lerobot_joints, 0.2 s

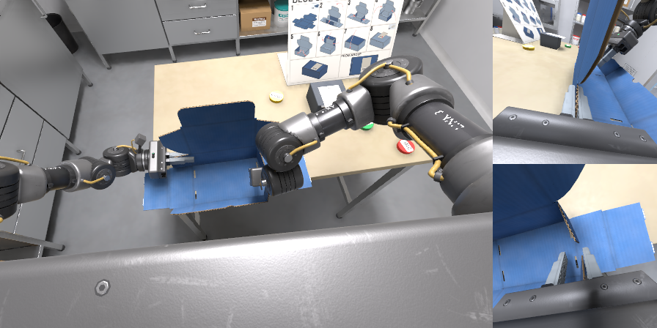R joints 68 12 -114 114 -74 -58 11, 413 -89 907, 45 8 -89, 4 -100 -6, 31. L joints 50 35 -111 64 21 51 -122, 493 135 905, 5 -98 -17, -100 -6 1, 3. Torso joints 904. Base. Head -6 63. Camera 113 -6 1579, 45 -4 -89, -10 -100 0
{"right_j1.pos": 67.8, "right_j2.pos": 11.7, "right_j3.pos": -113.9, "right_j4.pos": 113.8, "right_j5.pos": -74.1, "right_j6.pos": -58.1, "right_j7.pos": 11.4, "right_grip.pos": 28, "left_j1.pos": 49.8, "left_j2.pos": 35.0, "left_j3.pos": -110.9, "left_j4.pos": 63.8, "left_j5.pos": 21.3, "left_j6.pos": 51.2, "left_j7.pos": -122.0, "left_grip.pos": 2, "t1.pos": 904.1, "forward.pos": 0.0, "left.pos": 0.0, "turn_left.pos": 0.0, "pan.pos": -5.6, "tilt.pos": 63.1}

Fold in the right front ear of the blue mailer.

{"right_j1.pos": 67.7, "right_j2.pos": -0.8, "right_j3.pos": -127.9, "right_j4.pos": 109.2, "right_j5.pos": -85.0, "right_j6.pos": -67.0, "right_j7.pos": 36.1, "right_grip.pos": 28, "left_j1.pos": 49.9, "left_j2.pos": 35.0, "left_j3.pos": -111.0, "left_j4.pos": 63.8, "left_j5.pos": 21.3, "left_j6.pos": 51.1, "left_j7.pos": -122.3, "left_grip.pos": 0, "t1.pos": 903.9, "forward.pos": -0.1, "left.pos": 0.0, "turn_left.pos": 0.0, "pan.pos": -5.6, "tilt.pos": 63.1}
